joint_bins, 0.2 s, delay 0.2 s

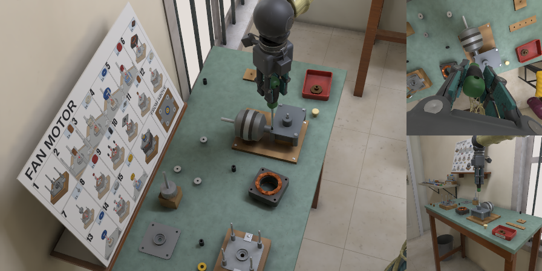R joints 91 39 91 111 -88 -91 -71, 682 -72 249, 0 1 -100, -60 -80 -1, 31. Torso joints 726. Camera 446 786 1278, 27 -53 -80, -93 -34 -9

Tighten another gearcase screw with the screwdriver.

130 128 126 129 129 129 207 46 128
